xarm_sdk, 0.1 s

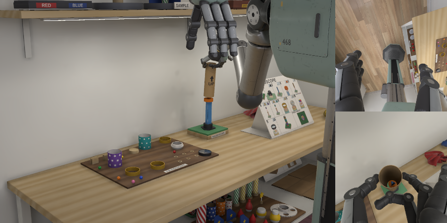R -72 -849 357, -12 -79 -61, -99 15 0, 47, tips 0 -34 144, 23 104 128, 0 30 147, -23 -22 98. L 475 99 553, 0 0 -100, 0 -100 0, 126, tips 0 76 145, 23 -74 147, 0 -74 147, -23 -74 147. Base. Camera 894 872 634, -38 -89 -25, -92 39 0
right.set_servo_cartesian([-71.8, -849.5, 356.9, 179.7, -52.6, -98.2])
right.set_gripper_position(314)
right.move_thumb(0.0, -34.2, 144.5)
right.move_index(23.0, 103.6, 128.0)
right.move_middle(0.0, 30.2, 147.2)
right.move_ring(-23.0, -21.7, 97.7)
left.set_servo_cartesian([475.4, 99.3, 552.5, -179.9, 0.1, 0.0])
left.set_gripper_position(850)
left.move_thumb(0.0, 75.7, 144.9)
left.move_index(23.0, -74.0, 146.6)
left.move_middle(0.0, -74.0, 146.6)
left.move_ring(-23.0, -74.0, 146.6)
base.move(0.0, 0.0, 0.0)

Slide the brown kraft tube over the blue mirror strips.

right.set_servo_cartesian([-72.9, -854.6, 350.0, 178.5, -53.6, -97.2])
right.set_gripper_position(216)
right.move_thumb(0.0, -28.1, 143.2)
right.move_index(23.0, 103.7, 127.9)
right.move_middle(0.0, 21.7, 145.7)
right.move_ring(-23.0, -21.6, 97.6)
left.set_servo_cartesian([475.6, 99.5, 552.4, -179.9, 0.1, 0.0])
